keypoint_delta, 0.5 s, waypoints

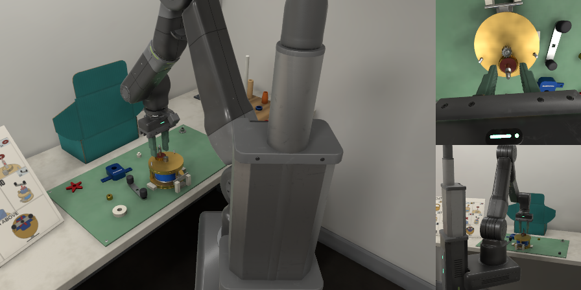R -175 602 936, 0 100 0, -66 0 -75, 37. Base. Camera 703, 1 53 85, 100 -2 0

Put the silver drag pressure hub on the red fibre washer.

R508457545496500497502500504 B500500500
